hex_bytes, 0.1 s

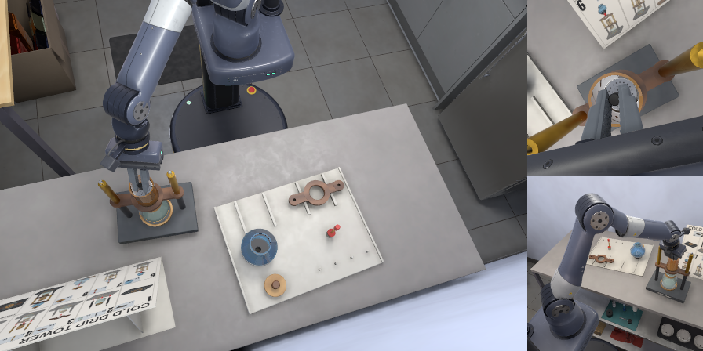R -213 862 311, -2 90 -43, -100 0 5, 12. Base. Camera 1103, 8 92 37, 100 -9 0

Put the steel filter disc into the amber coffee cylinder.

800800800800800800FFF800800800
